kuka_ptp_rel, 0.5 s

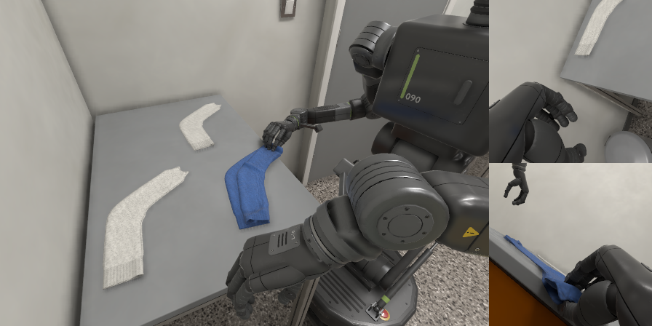R joints -40 4 38 114 127 -52 -102, 262 -342 191, 77 27 -58, 54 19 82, 10, tips 15 34 125, 21 59 126, 3 59 126, -12 57 122, -28 61 109. L joints 89 26 -82 71 75 -57 -1, 643 92 340, 12 12 -98, -71 70 0, 31, tips 15 -24 124, 21 -70 125, 4 -70 125, -12 -70 122, -27 -72 109. Torso joints 287. Base. Camera 760 209 707, -44 -65 -62, -83 56 0

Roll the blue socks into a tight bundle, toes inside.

R: PTP_REL {A1 -16.48, A2 26.76, A3 -4.60, A4 17.85, A5 -27.76, A6 29.75, A7 43.41}
R: GRIP(0.0)
R: SET_thumb({thumb_x 0.2, thumb_y 3.2, thumb_z 0.3})
R: SET_index({index_x 0.2, index_y -5.7, index_z -0.3})
R: SET_middle({middle_x 0.8, middle_y -6.4, middle_z 0.0})
R: SET_ring({ring_x -0.1, ring_y -7.0, ring_z -0.3})
R: SET_little({little_x -0.3, little_y -9.3, little_z 0.1})
L: PTP_REL {A1 0.12, A2 0.05, A3 0.06, A4 0.06, A5 0.06, A6 -0.10, A7 -0.01}
SET_torso({t1 -1.0})
